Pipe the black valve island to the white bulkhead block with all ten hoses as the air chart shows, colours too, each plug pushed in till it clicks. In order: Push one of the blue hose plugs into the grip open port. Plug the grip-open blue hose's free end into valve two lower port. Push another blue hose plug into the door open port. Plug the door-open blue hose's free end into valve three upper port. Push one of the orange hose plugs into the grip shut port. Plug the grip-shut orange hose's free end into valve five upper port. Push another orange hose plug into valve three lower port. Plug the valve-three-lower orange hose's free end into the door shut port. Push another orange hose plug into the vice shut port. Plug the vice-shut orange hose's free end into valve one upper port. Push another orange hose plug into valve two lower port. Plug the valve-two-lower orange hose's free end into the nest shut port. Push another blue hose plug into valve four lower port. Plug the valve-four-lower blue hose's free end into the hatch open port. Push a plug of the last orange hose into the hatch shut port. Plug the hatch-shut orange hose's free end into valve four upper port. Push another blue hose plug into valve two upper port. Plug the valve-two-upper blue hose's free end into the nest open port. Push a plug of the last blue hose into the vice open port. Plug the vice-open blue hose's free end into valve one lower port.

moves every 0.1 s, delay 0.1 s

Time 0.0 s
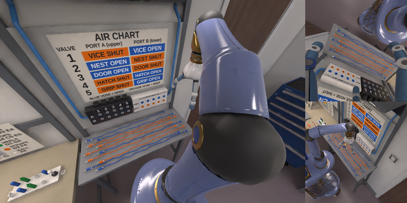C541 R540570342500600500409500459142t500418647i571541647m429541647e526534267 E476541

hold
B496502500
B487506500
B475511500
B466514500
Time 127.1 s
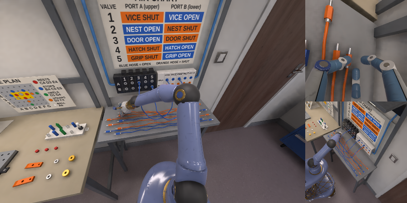C541 R438648391443572539520465592024t500480647i517510647m482510647e532563327 E490541

R499500512e507513510
R499499506e503507505
Re501502502
hold
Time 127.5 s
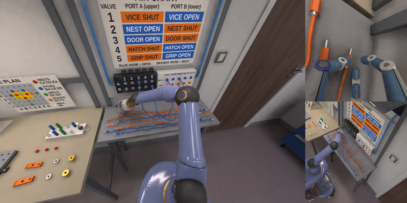C541 R437648396443572539520465592024t500480647i517510647m482510647e533566330 E490541

hold
hold
hold
hold
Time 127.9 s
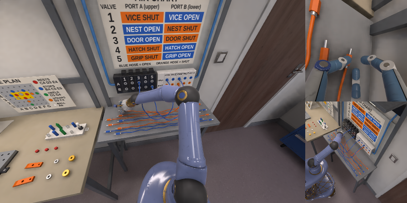C541 R437648396443572540520465592024t500480647i517510647m482510647e533566330 E490541

hold
hold
R506499498500502500500t500501500m501500500e504497497
R512500496500503500500e507494495
R513503496e506494495
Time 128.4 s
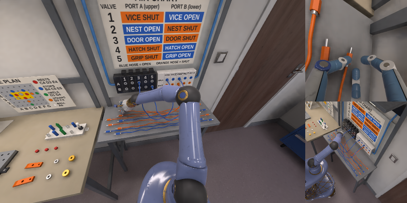C541 R440648395444572541522465591023t500481647i517510647m483510647e535565329 E490541

R509507497500502500500e502497497
R505509498
R502507499
R500504500
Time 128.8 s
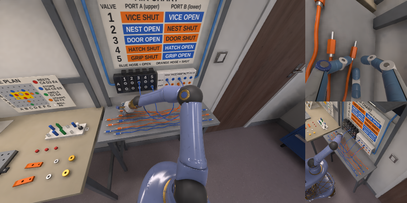C541 R442651394445572542523465591022t500481646i517510647m483510647e535564328 E490541

hold
hold
Rt500498501
hold
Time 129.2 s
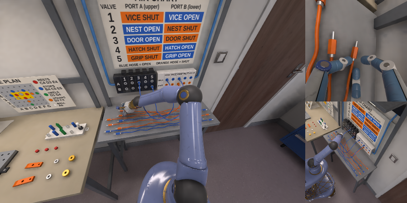C541 R442651394445572542523465591022t500482646i517510647m483510647e535564328 E490541

Rt500500501i497498500m502499500
Rt500503501i495497500m505497500
Rt500504501
Rt500504501i495497500m505497500
Rt500505500i495497499m505497499
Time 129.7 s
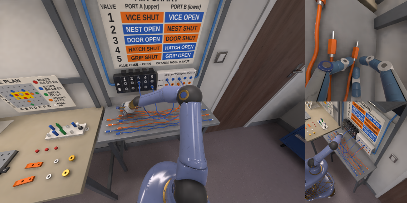C541 R442651394445572542523465591013t500486647i513508647m487508647e535564328 E490541

R500501500t500505500i495497500m505497500
Rt500506500i495497500m505497500
Rt500506500i495497500m506496499
Rt500507499i495497499m507495498
